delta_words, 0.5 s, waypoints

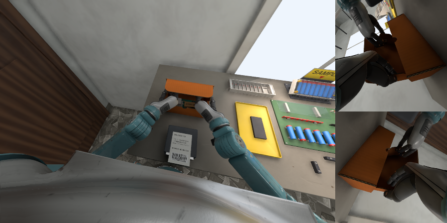R 174 393 303, 39 25 89, -86 -24 45, 22, tips 13 27 124, 20 63 124, 4 67 125. L 3 392 337, -1 25 97, -97 24 -8, 0, tips 13 -37 124, 21 -49 124, 4 -54 124. Base. Camera 1304, 0 86 51, 100 0 0

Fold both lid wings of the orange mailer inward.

R right 0 open 40t503480500i501522501m500519501 L down 1 away 1 tipaway 0t507489497i499508496m500501500
